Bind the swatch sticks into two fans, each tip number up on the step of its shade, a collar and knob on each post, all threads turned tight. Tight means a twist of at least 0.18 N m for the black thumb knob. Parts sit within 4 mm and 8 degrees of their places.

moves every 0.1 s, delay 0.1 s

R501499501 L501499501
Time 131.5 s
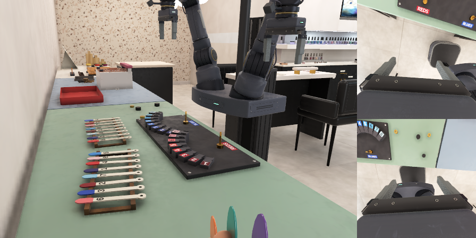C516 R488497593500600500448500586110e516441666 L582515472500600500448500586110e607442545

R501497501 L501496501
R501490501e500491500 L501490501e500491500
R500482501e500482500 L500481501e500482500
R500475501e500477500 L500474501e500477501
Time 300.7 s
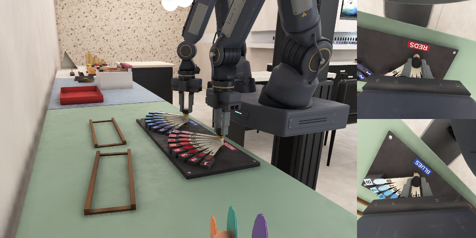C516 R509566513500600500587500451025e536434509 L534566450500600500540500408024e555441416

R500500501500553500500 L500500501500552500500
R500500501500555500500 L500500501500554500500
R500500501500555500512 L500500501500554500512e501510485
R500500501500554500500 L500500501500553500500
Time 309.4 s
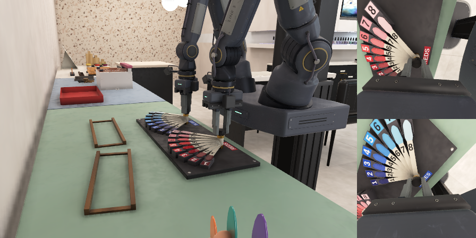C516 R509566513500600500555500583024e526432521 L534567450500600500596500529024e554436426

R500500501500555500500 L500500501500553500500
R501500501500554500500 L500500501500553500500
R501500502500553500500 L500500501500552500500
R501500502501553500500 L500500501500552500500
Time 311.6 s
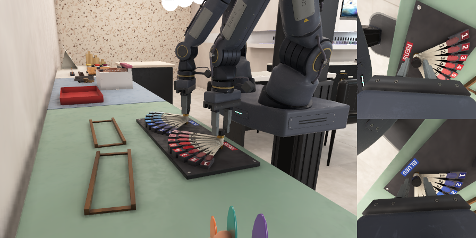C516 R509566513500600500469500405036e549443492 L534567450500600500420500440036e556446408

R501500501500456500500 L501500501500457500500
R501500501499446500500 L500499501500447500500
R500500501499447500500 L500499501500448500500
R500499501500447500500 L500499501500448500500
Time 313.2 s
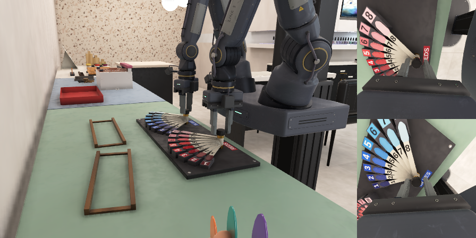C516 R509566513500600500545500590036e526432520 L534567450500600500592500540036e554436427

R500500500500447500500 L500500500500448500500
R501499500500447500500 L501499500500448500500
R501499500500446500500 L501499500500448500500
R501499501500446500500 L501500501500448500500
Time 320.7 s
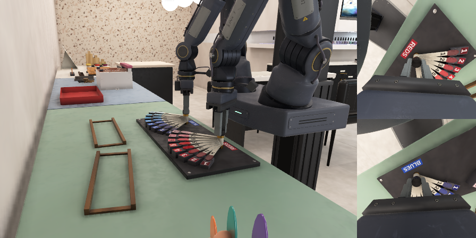C516 R509567513500600500501500400024e545440496 L534567450500600500442500418024e555445410

R500500501500520500500 L501500501500519500500
R501500501500516500500 L501500500500516500500
R501500501500507500500
hold
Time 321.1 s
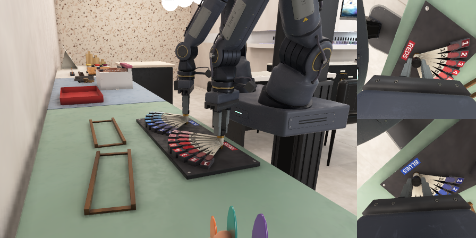C516 R509567513500600500482500402025e546442495 L534567450500600500429500429024e556446409

R501500501
hold
hold
R501500501500500500520 L501500501499502500520
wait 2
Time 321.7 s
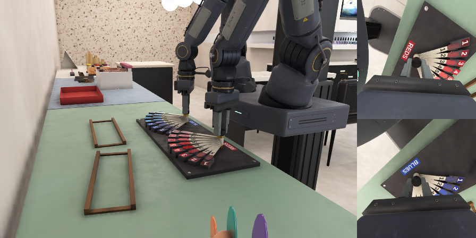C516 R509567513500600500481500402025e546442494 L534567450500600500429500430025e555446409

hold
hold
hold
R501497501500499500500 L500496501500499500500
R501492501500497500500 L501492501500497500500
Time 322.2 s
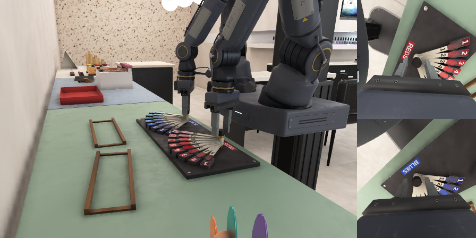C516 R509567513500600500481500402045e546442494 L534567450500600500428500431044e555446409

R500483501500493500500e520494504 L501483501500493500500
R500472501500489500500e533495503 L501471500500489500500
R501465501500486500500e542497502 L500464500500486500500
R501462501500485500500e541499504 L501462501500485500500
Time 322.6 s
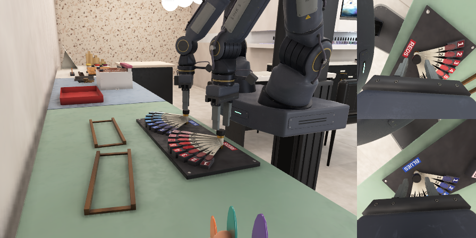C516 R509558513500600500493500400045e559440496 L534558450500600500437500422044e567439411

R500468501500487500500e531497507 L501468501500487500500
R500478501500491500500 L500478501500491500500
R500488500500495500500 L500488501500495500500
hold
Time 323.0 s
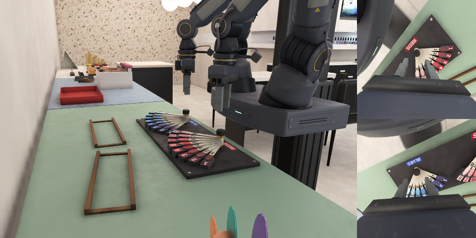C516 R509546513500600500510500400045e568438500 L534546450500600500451500413044e578433414

hold
hold
hold
hold
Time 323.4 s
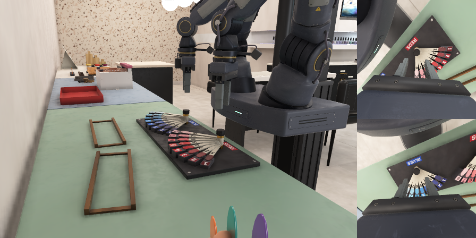C516 R509545513500600500510500401045e569438500 L534546450500600500451500413044e578433414

hold
L500500500
hold
hold
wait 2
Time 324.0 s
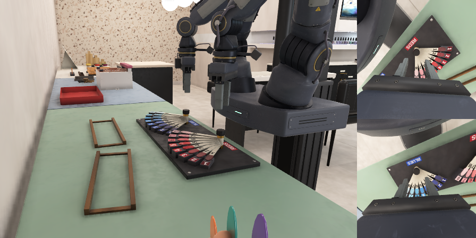C516 R509545513500600500510500401045e569438500 L534546450500600500451500413044e577433414

hold
hold
hold
hold
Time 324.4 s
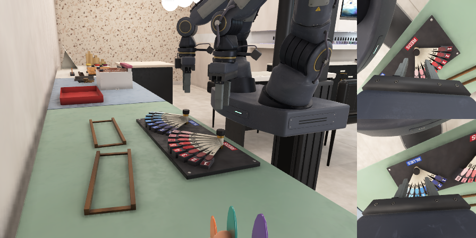C516 R509545513500600500510500401045e569438500 L534546450500600500451500413044e577433414

hold
hold
hold
hold
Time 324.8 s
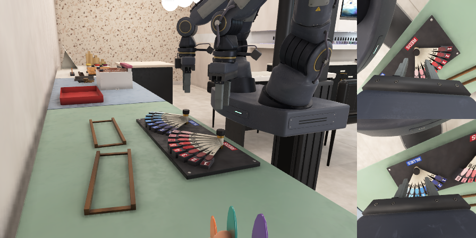C516 R509545513500600500510500401045e569438500 L534546450500600500451500413044e577433414

done
